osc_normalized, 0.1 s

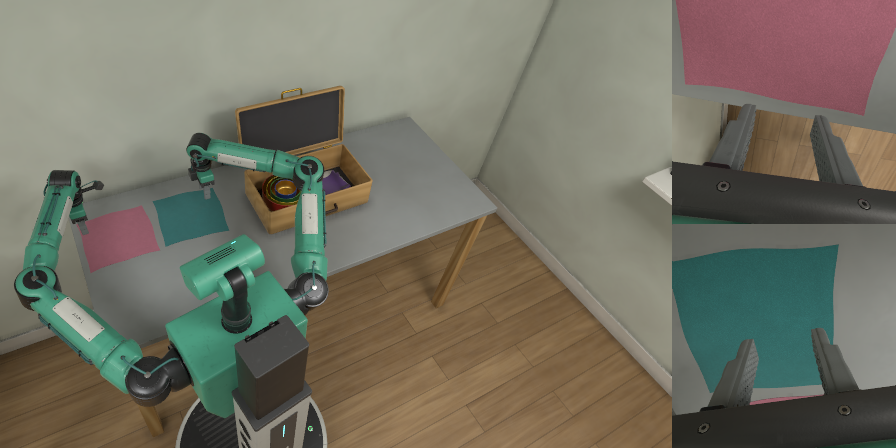R 655 -209 960, 1 0 -100, -99 15 -1, 46. L 762 196 913, 0 0 -100, -99 13 0, 47. Base. Camera -577 311 2293, 48 -46 -75, -60 -79 11

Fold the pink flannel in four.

[0.053, 0.133, -0.025, 0.000, 0.000, 0.000, 0.17, 0.000, 0.000, 0.000, 0.000, 0.000, 0.000, 0.15, 0.000, 0.000, 0.000]
